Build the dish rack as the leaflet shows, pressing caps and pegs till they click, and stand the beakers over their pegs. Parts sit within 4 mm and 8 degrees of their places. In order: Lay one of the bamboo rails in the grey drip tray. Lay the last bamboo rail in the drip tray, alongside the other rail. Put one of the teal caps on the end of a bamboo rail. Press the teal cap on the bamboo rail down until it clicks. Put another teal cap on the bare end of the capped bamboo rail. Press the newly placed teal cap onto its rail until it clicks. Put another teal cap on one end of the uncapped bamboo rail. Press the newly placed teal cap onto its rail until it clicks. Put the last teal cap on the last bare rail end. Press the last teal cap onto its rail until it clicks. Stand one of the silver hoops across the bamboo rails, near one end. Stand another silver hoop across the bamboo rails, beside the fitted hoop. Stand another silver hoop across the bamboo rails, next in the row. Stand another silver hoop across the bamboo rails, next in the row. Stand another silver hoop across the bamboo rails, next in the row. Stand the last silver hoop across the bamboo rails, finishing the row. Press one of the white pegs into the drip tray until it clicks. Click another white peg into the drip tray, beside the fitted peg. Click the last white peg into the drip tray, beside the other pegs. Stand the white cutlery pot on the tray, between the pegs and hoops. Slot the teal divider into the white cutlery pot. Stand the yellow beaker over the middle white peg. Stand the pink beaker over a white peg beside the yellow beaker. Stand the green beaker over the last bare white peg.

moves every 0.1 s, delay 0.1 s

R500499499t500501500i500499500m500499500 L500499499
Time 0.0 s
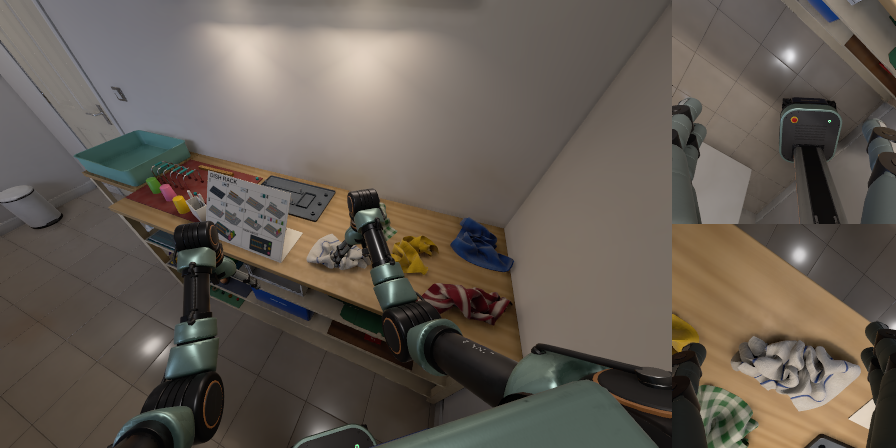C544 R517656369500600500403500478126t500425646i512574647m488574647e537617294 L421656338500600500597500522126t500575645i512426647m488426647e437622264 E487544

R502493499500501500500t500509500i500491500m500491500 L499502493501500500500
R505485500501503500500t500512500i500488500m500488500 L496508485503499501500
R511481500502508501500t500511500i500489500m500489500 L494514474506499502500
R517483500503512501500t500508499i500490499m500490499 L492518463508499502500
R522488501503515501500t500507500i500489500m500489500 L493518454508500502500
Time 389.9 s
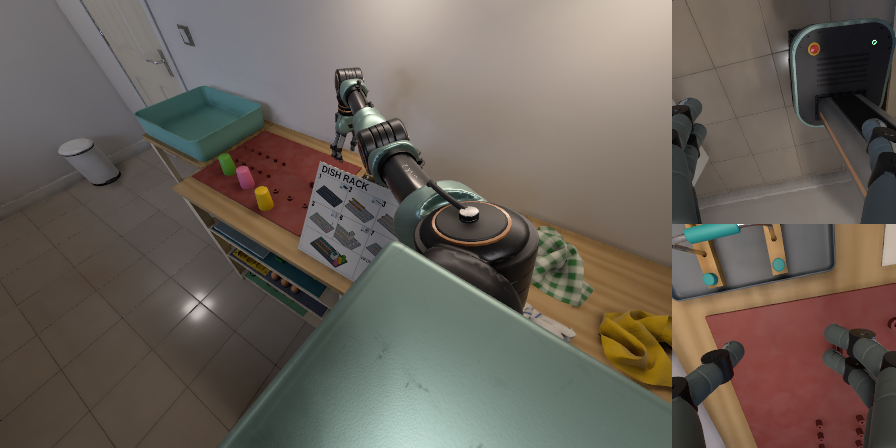C551 R509625435500600500436500423065t500458645i512541646m488540647e525570357 L440684196506600499575496566126t500575645i512426647m488426647e488608138 E450551

B511501533
B505501516
hold
hold
hold
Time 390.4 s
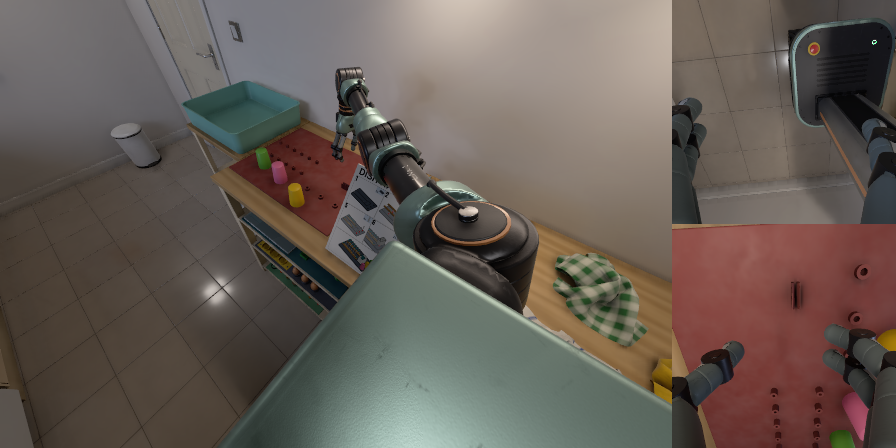C551 R509624436500600500436500423065t500458645i512541646m488540647e525570357 L440684196506600499575496566126t500575645i512426647m488426647e488608138 E450551

hold
hold
hold
hold
hold
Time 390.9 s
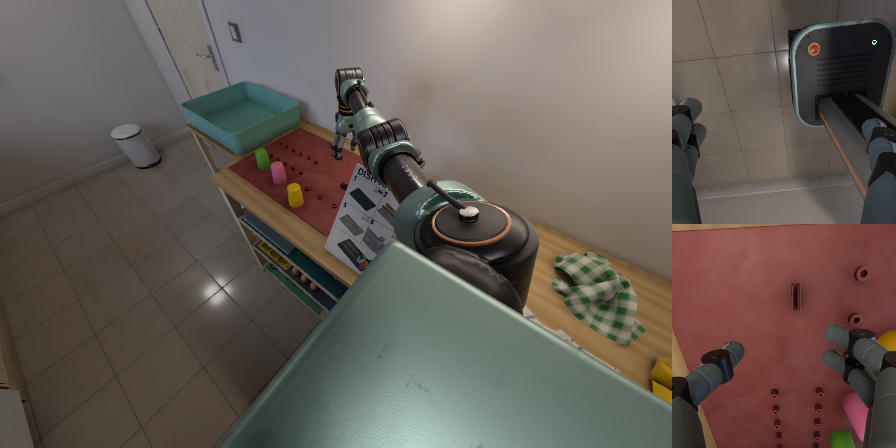C551 R509625436500600500436500423065t500458645i512541646m488540647e524570357 L440684196506600499575496566126t500575645i512426647m488426647e488608138 E450551

hold
hold
R491499494500498500500
R480498489500496500500
R469499482500494500500
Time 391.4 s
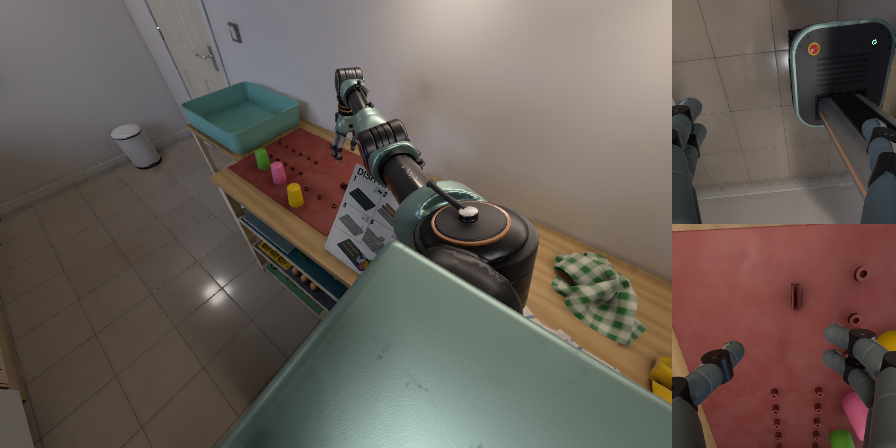C551 R507624435500600500437500422065t500458645i512541646m488540647e524571357 L440684196506600499575496566126t500575645i512426647m488426647e487608138 E450551

R461499477500492500500
R457499475500491500500
R454498474500491500500
R454498474500491500500
R453499474500491500500
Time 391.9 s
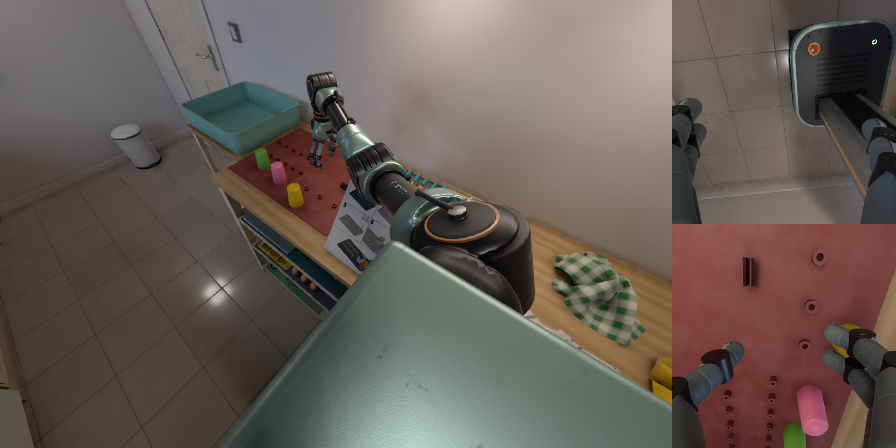C551 R487624424500600500448501414065t500458645i512541646m488540647e518582353 L440684196506600499575496566126t500575645i512426647m488426647e487608138 E450551

R454502475499491500500
R456505476499491501500
R464513480500492501500
R475521485500495500500
R487524491500497500500
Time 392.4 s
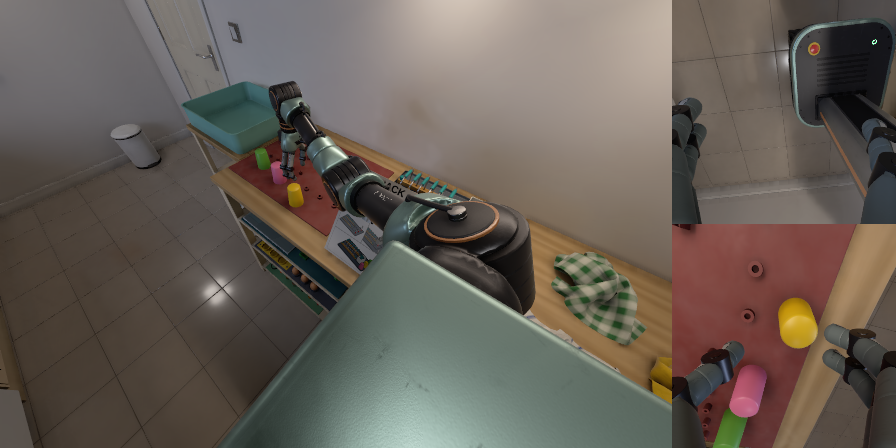C551 R466626413500600500462500408065t500458645i512541646m488540647e506587347 L440684196506600499575496566126t500575645i512426647m488426647e488608139 E450551

R496520496
R500511499
hold
hold
hold
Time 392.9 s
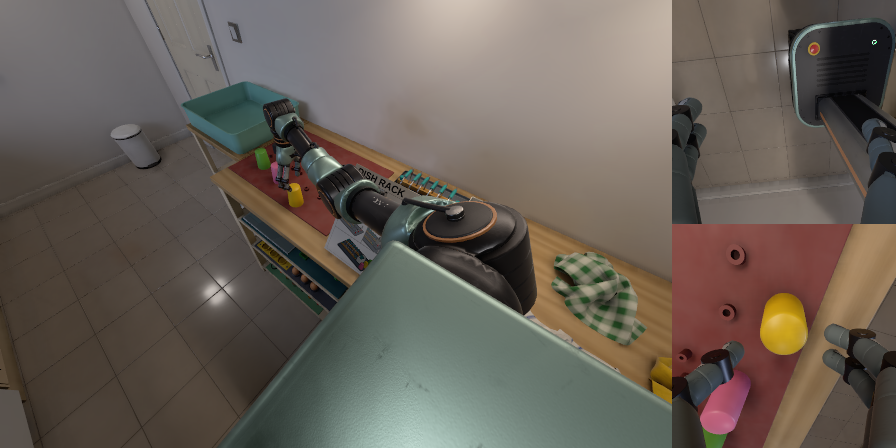C551 R460636410500600500465500406065t500458645i512541646m488540647e504589345 L440684196506600499575496566126t500575645i512426647m488426647e488608138 E450551

R502507500
R502515500
R502519500
R501518499
R500514499
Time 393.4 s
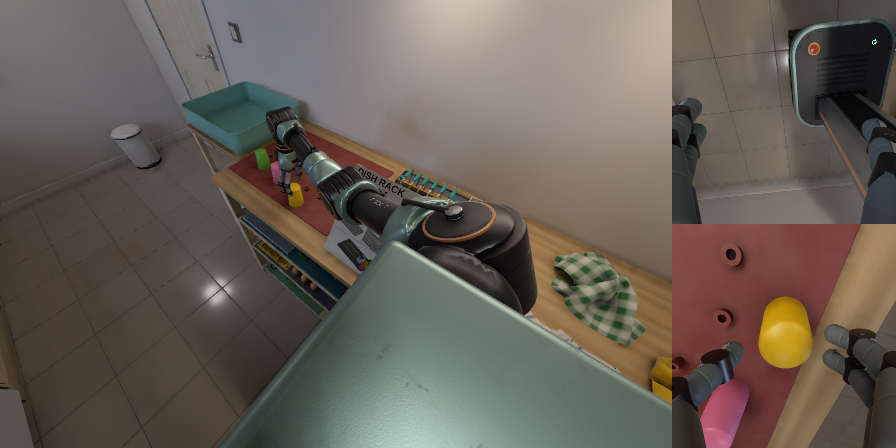C551 R461642411500600500465500406065t500458645i512541646m488540647e504590344 L440684196506600499575496566126t500575645i512426647m488426647e488608138 E450551

R500510499
R500504499
hold
hold
Rt500504500i500496500m500496500
R501499499t500505500i500495500m500495500
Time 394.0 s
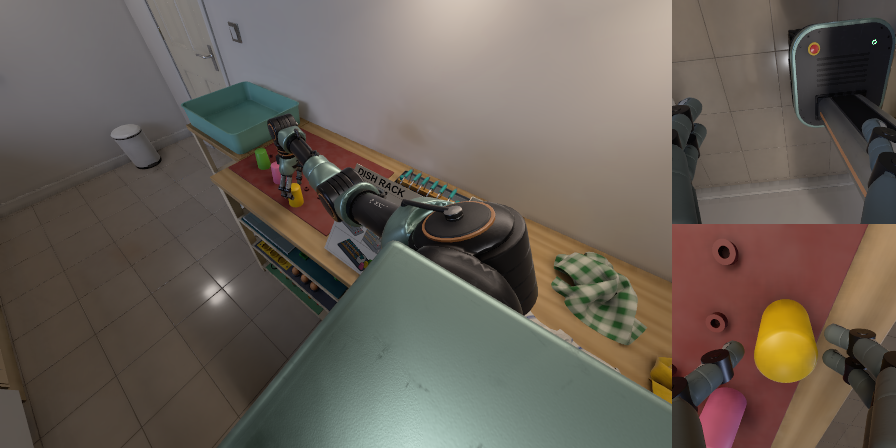C551 R461646411500600500465500406065t500458645i512541646m488540647e504591344 L440684196506600499575496566126t500575645i512426647m488426647e488608138 E450551

Rt500505500i500495500
Rt500505500i500495500m500495500
Rt500505500i500495500m500495500
Rt500505500i500495500m500495500
Rt500505500i500495500m500495500
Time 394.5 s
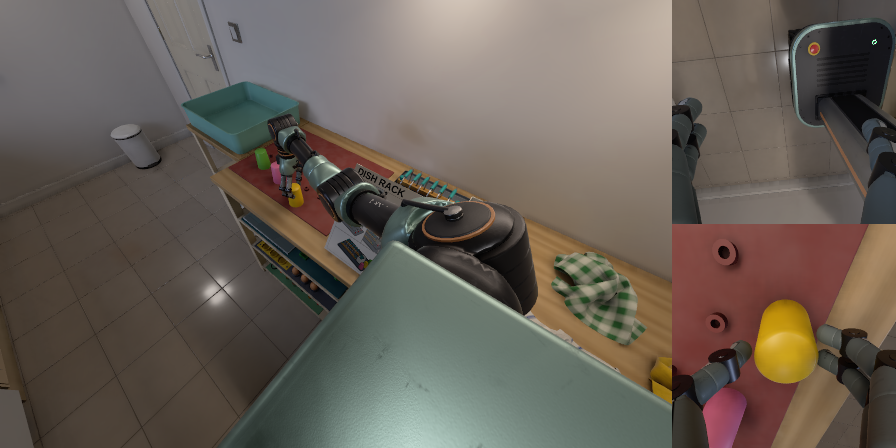C551 R461647411500600500465500406051t500465645i512534647m488534647e504591344 L440684196506600499575496566126t500575645i512426647m488426647e488608138 E450551

Rt500505500i500495500m500495500
Rt500505500i500495500m500495500
Rt500502500i500499500m500499500
Rt500506499i500496499m500496499
Rt500510497i500493498m500493498
Rt500511497i500492498m500491498
Rt500512497i500491498m500491498
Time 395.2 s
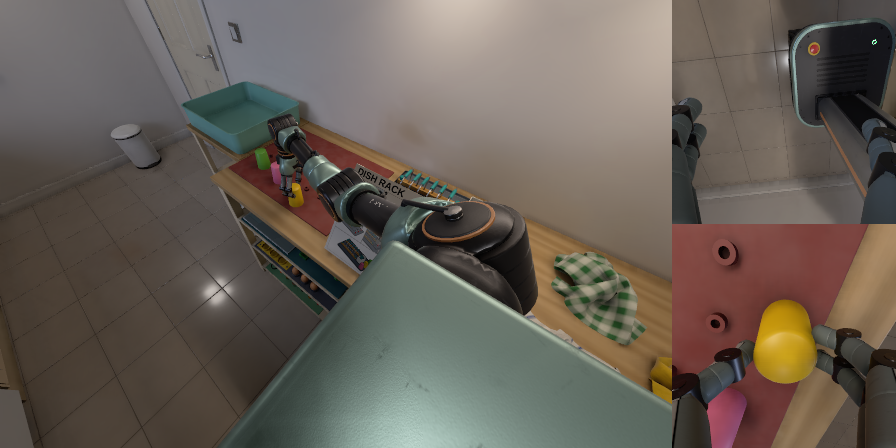C551 R461647411500600500465500406043t500469646i512530647m488530647e504591344 L440684196506600499575496566126t500575645i512426647m488426647e488608138 E450551

hold
Rm500491498
hold
R500497499
R500491499
R501482499
R502471499
R504463500
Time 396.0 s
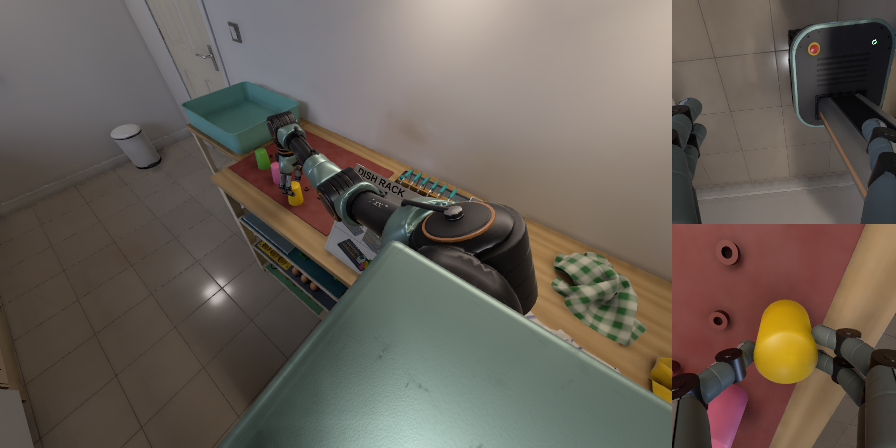C551 R461644411500600500465500406042t500470645i512530646m488530647e504590344 L440684196506600499575496566126t500575645i512426647m488426647e488608138 E450551

R510455503501501500500
R517452505501502501500
R527453509502503501500
R535461513503504501500
R542472516502504501500
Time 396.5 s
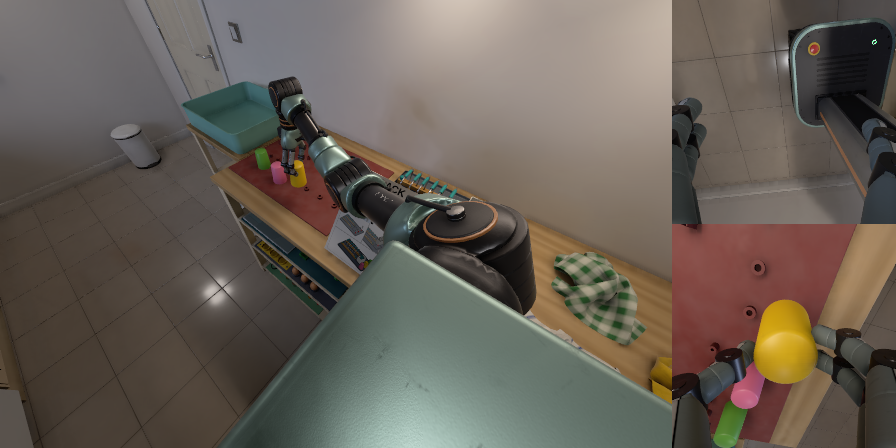C551 R468621414499600503463502407042t500470645i512530646m488530647e509587348 L440684196506600499575496566126t500575645i512426647m488426647e488608138 E450551

R547480518501505500500
R550489519500505500500
R551495520499505499500
R552498520498505499500
R551498520497505499500
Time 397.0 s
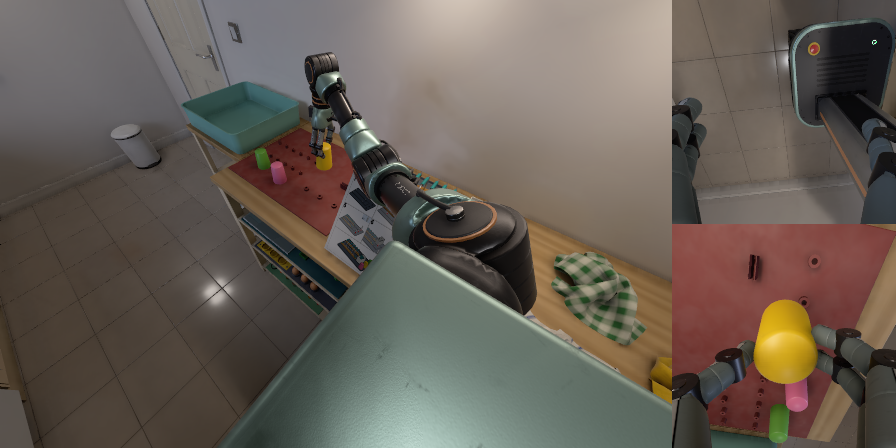C551 R492612424499600504455503411042t500470645i512530646m488530647e524582354 L440684196506600499575496566126t500575645i512426647m488426647e487608138 E450551

R549498519498505499500
R546498518499505499500
R535498513499504499500
R524498508500503499500
R512498503
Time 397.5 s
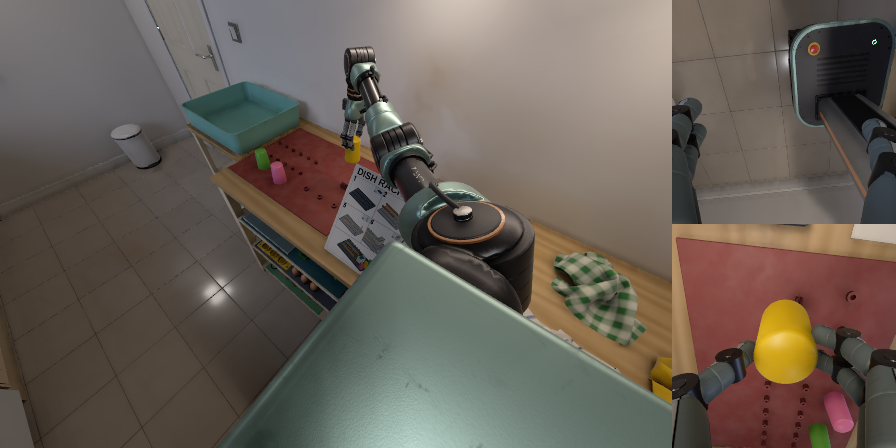C551 R516612434500600500447500415042t500470645i512530646m488530647e531571358 L439684196506600499575496566126t500575645i512426647m488426647e487608138 E450551

hold
R500498499
hold
hold
hold
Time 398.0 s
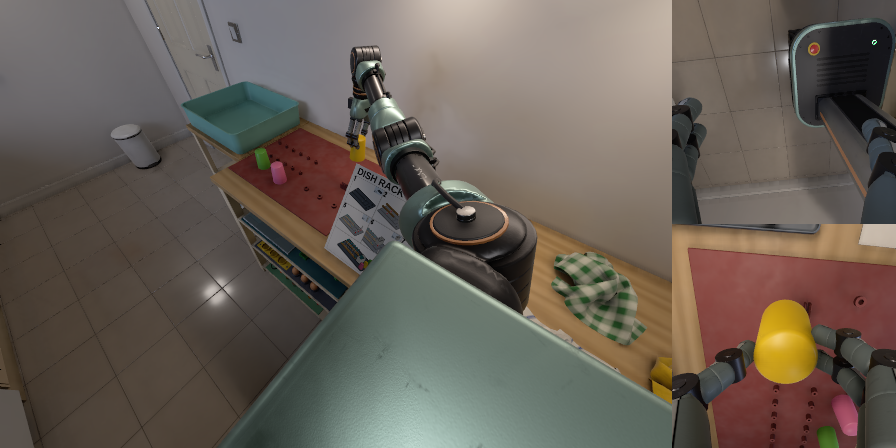C551 R520612435501600500446500416042t500470645i512530646m488530647e532569358 L440684196506600499575496566126t500575645i512426647m488426647e487608138 E450551

B501501494
B502502482
B503504468
B503505457
B504506447
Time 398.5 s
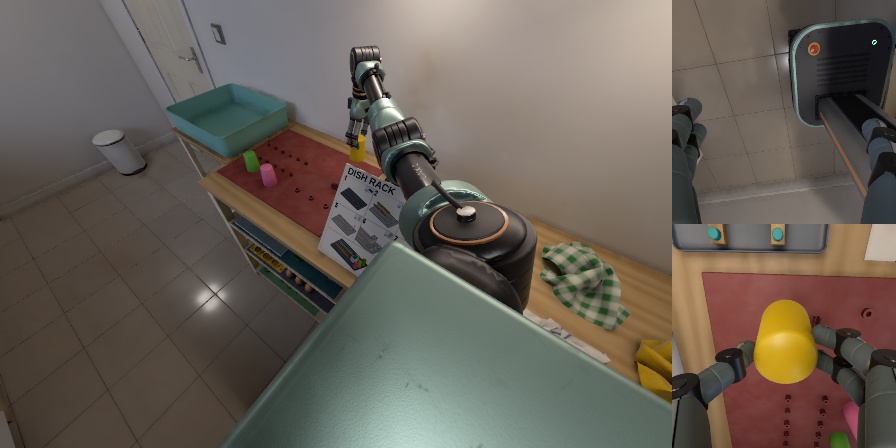C551 R519612435501600500446501416042t500470645i512530646m488530647e530569359 L440684196506600499575496566126t500575645i512426647m488426647e489608138 E450551

B506507437
B507508430
B507508425
B507508423
B507509422
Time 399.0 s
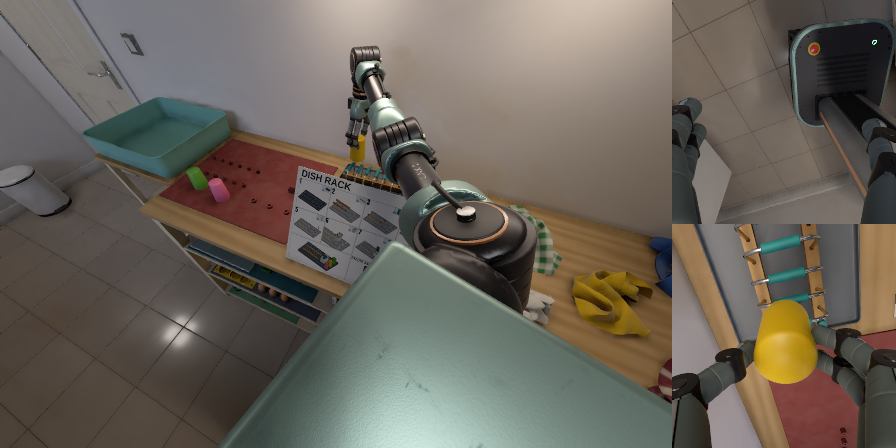C551 R519612435501600500446501416042t500470645i512530646m488530647e529569359 L440684196506600499575496566126t500575645i512426647m488426647e491608138 E450551

B507508426
B507508430
B506507438
B505506446
B504505457
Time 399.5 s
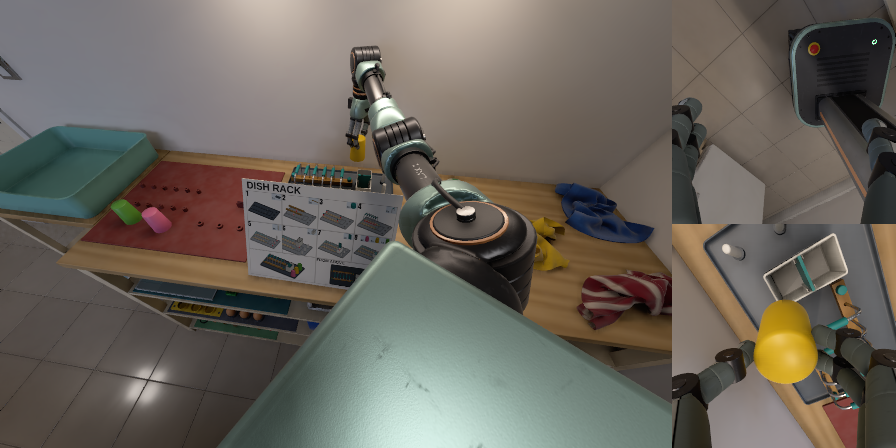C551 R520612435501600500446500416042t500470645i512530646m488530647e530569359 L440684196506600499575496566126t500575645i512426647m488426647e489608138 E450551

B503504468
B501502480
hold
hold
hold
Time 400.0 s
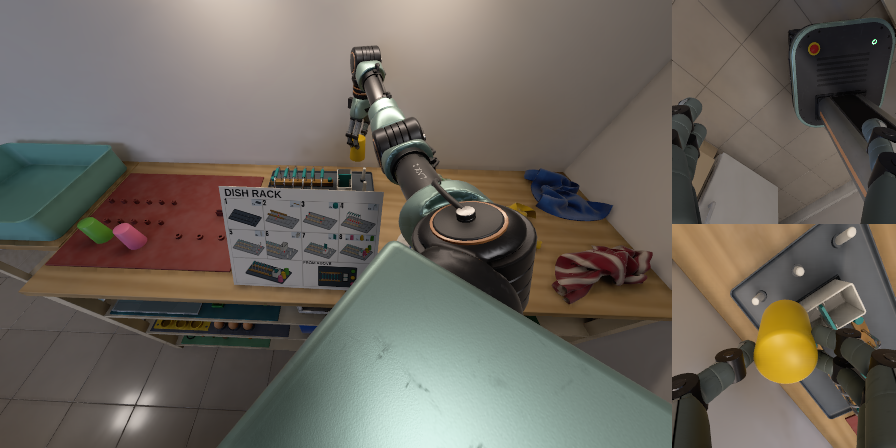C551 R519612435501600500446500416042t500470645i512530646m488530647e532569358 L440684196506600499575496566126t500575645i512426647m488426647e487608138 E450551

hold
R502499489
R504501479501499500500
R506512477
R505522481
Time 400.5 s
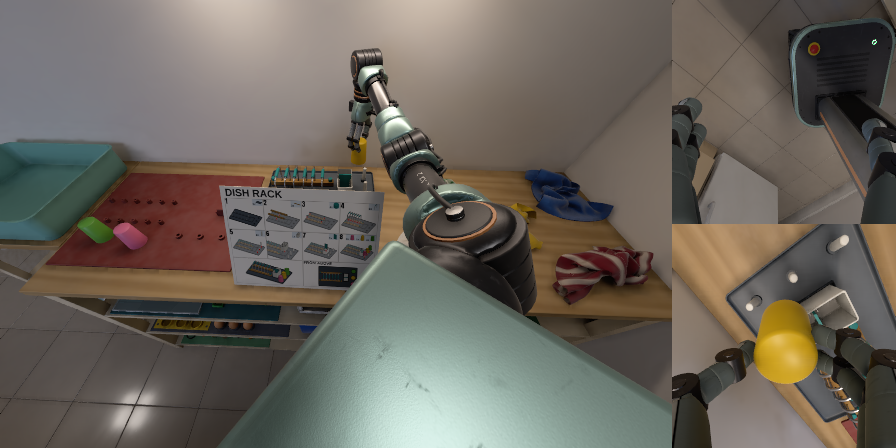C551 R521613430501600501447502415042t500470645i512530646m488530647e538576356 L440684196506600499575496566126t500575645i512426647m488426647e488608138 E450551

R502525489499499501500
R500522496
R499513498
hold
hold
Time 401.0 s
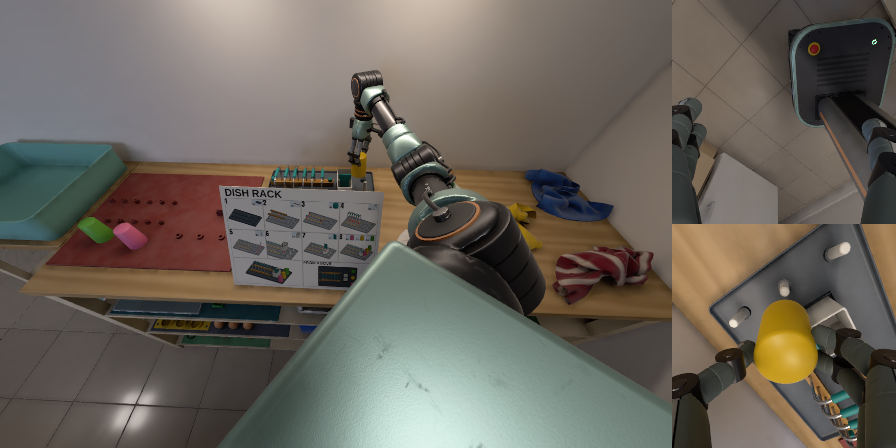C551 R521624427500600500448500415042t500470645i512530646m488530647e546583353 L440684196506600499575496566126t500575645i512426647m488426647e487608138 E450551

hold
hold
hold
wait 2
R509498493
R516500488
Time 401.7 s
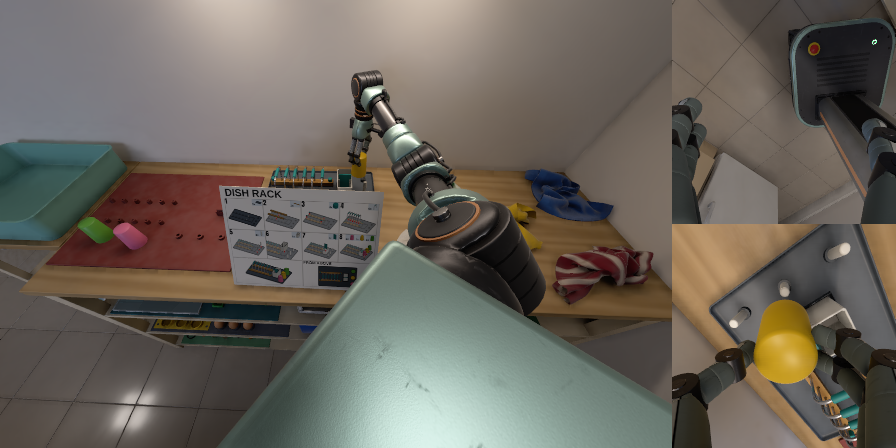C551 R521624427500600500448500415042t500470645i512530646m488530647e546583353 L439684196506600499575496566126t500575645i512426647m488426647e487608138 E450551

R519506487
R514514490
R508523494
R502528497
R499529498
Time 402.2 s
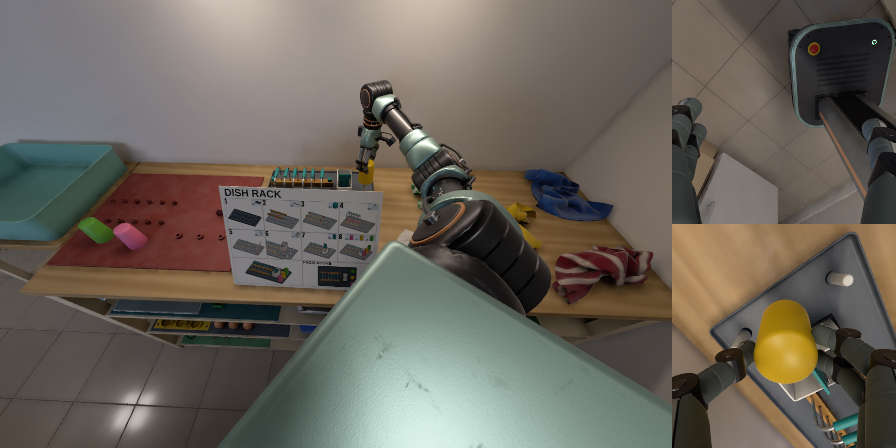C551 R528630422501600501448501415042t500470645i512530646m488530647e557584350 L439684196506600499575496566126t500575645i512426647m488426647e487608139 E450551

R499530499
R500526499
R501520498
R501514498
R500509499
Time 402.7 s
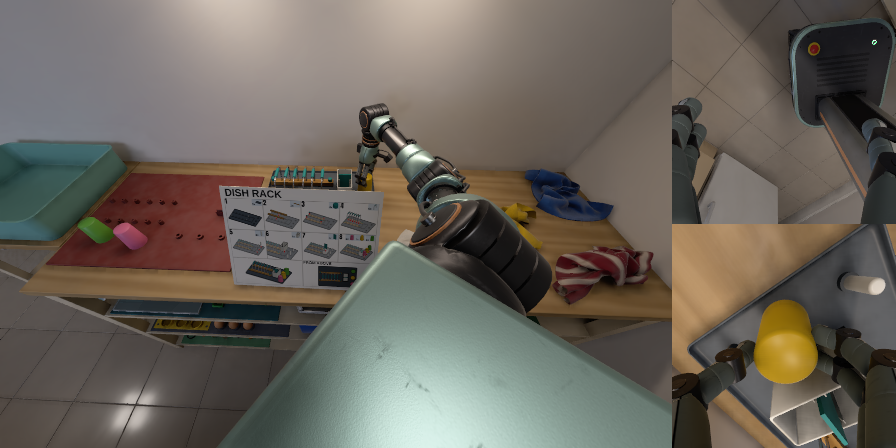C551 R528645422500600500448500415042t500470645i512530646m488530647e556589347 L439684196506600499575496566126t500575645i512426647m488426647e487608138 E450551

R499504499
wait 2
Rt500508498i500493499m500493499
Rt500503500i500498500m500498500
Rt500499500i500501500m500501500
Rt500498500i500502500m500502500
Rt500497500i500503500m500503500
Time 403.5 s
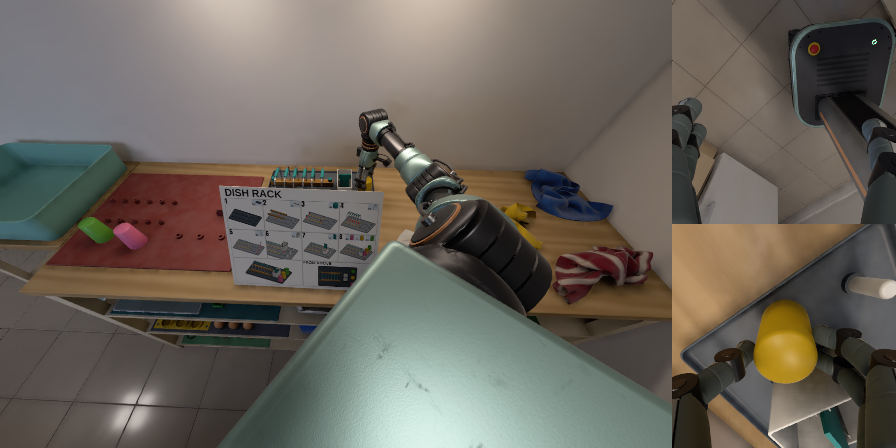C551 R528648422500600500448501415044t500469646i512530647m488530647e555590347 L439684196506600499575496566126t500575645i512426647m488426647e487608139 E450551

Rt500496500i500504500m500504500
Rt500494500i500505500m500505500
hold
Rt500497500m500503500
hold
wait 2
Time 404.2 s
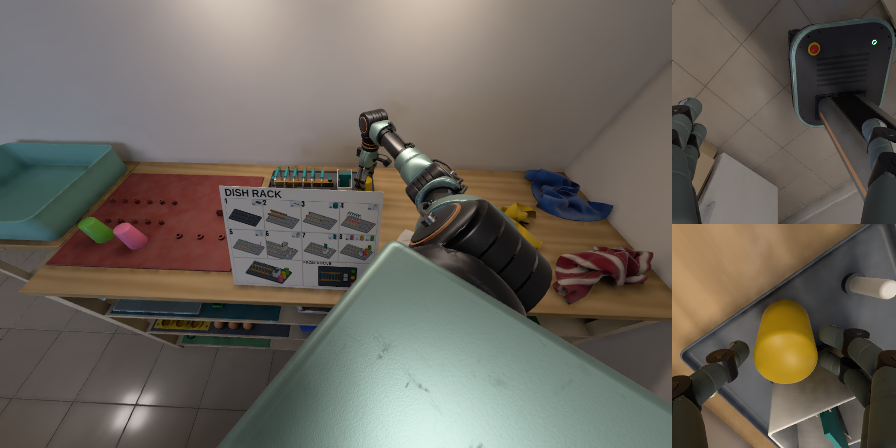C551 R528648422500600500448500415057t500462646i512536647m488536647e555590347 L439684196506600499575496566126t500575645i512426647m488426647e487608139 E450551

R500488499t500496500i500505500m500505500
R500477499
R500466499m500504500
R498461499
R494453503500501500500
